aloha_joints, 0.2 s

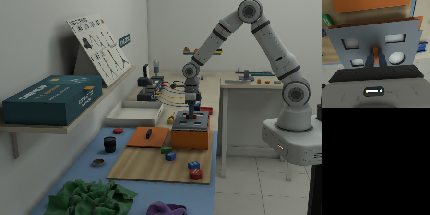R joints 28 26 116 0 38 -9, 473 -221 132, 0 0 -100, -32 -95 0, 13. Torso joints 512. Base. Camera 923 1564 743, -16 -94 -29, -98 17 -2
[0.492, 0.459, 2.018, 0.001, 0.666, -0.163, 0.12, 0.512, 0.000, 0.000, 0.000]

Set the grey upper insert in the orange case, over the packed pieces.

[0.490, 0.470, 2.018, -0.005, 0.658, -0.152, 0.00, 0.512, 0.000, 0.000, 0.000]
